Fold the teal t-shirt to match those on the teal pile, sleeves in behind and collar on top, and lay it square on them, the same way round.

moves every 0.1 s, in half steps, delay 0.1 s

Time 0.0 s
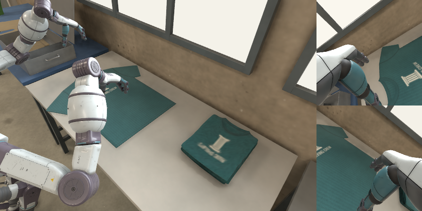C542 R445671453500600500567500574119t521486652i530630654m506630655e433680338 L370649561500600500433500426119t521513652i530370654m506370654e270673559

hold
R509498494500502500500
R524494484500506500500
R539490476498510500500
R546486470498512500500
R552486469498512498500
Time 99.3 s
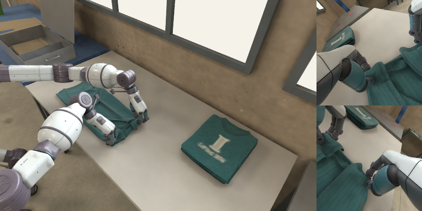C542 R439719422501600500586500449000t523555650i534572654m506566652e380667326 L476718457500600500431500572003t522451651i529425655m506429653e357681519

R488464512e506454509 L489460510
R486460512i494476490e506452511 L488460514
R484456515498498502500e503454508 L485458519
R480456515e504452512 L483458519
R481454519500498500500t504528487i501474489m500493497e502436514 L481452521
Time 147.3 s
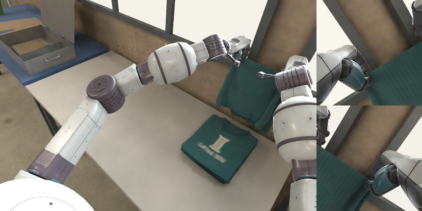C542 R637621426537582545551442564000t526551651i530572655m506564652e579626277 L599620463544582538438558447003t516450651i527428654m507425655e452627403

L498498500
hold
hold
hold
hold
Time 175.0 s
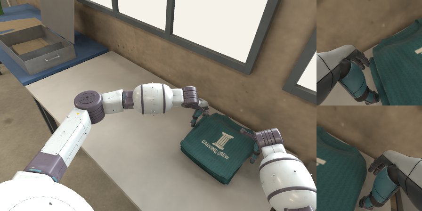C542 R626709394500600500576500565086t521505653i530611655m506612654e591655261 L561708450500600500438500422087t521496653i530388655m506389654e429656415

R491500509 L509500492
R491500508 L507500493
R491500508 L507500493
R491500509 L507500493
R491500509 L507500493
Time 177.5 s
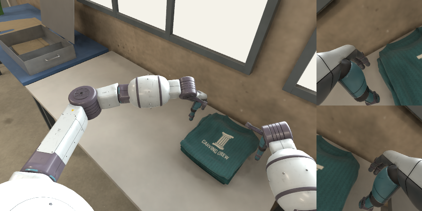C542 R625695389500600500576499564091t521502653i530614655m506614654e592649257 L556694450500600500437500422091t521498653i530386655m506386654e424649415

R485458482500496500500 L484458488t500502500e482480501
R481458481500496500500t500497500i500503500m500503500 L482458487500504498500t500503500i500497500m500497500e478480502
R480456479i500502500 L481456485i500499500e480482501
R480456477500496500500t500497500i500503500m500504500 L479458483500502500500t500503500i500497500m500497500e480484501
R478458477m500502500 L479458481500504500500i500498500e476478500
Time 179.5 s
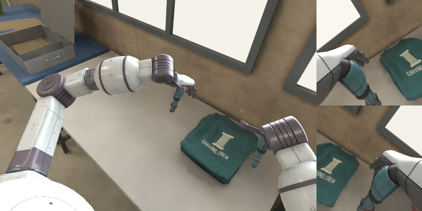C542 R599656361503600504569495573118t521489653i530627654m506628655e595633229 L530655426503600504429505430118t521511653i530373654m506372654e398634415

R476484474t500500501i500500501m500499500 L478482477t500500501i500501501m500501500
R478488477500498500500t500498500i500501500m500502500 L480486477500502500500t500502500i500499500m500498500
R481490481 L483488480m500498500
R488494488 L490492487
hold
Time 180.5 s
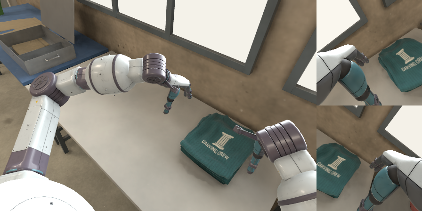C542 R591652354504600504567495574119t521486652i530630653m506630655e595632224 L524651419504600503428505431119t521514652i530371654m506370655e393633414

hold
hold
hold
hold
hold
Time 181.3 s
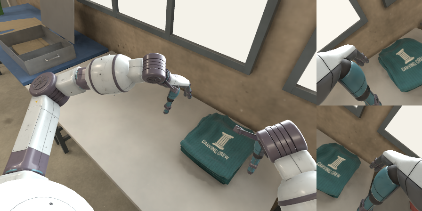C542 R591652354504600504567495574119t521486652i530630653m506630655e595632223 L524651419504600504428505431119t521514652i530371654m506370655e393633414

done
